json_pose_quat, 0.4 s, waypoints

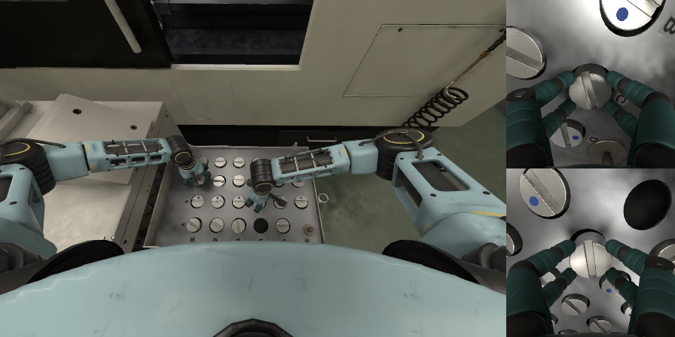R 313 -24 69, 0 0 -100, -82 57 0, 31, tips 19 -23 131, 19 24 131, -19 25 131, -19 -25 131. L 413 231 43, 0 0 -100, -42 91 0, 31, tips 19 23 131, 19 -24 131, -19 -25 131, -19 24 131. Base. Head 0 62. Camera 118 1 698, 47 0 -88, 0 -100 0
{"right": {"position": [0.313, -0.024, 0.069], "rotation": [0.001, 0.466, -0.885, -0.001], "gripper": 0.031, "thumb": [0.019, -0.023, 0.131], "index": [0.019, 0.024, 0.131], "middle": [-0.019, 0.025, 0.131], "ring": [-0.019, -0.025, 0.131]}, "left": {"position": [0.413, 0.231, 0.043], "rotation": [0.001, 0.214, -0.977, 0.001], "gripper": 0.031, "thumb": [0.019, 0.023, 0.131], "index": [0.019, -0.024, 0.131], "middle": [-0.019, -0.025, 0.131], "ring": [-0.019, 0.024, 0.131]}, "base": [0.000, 0.000, 0.000], "head": [0.000, 1.083]}

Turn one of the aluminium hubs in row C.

{"right": {"position": [0.249, -0.027, 0.090], "rotation": [0.001, 0.537, -0.843, -0.001], "gripper": 0.016, "thumb": [0.018, -0.016, 0.129], "index": [0.019, 0.013, 0.128], "middle": [-0.019, 0.013, 0.128], "ring": [-0.019, -0.014, 0.128]}, "left": {"position": [0.412, 0.232, 0.044], "rotation": [0.002, 0.479, -0.878, 0.001], "gripper": 0.017, "thumb": [0.019, 0.016, 0.128], "index": [0.019, -0.012, 0.128], "middle": [-0.019, -0.013, 0.127], "ring": [-0.019, 0.013, 0.127]}}
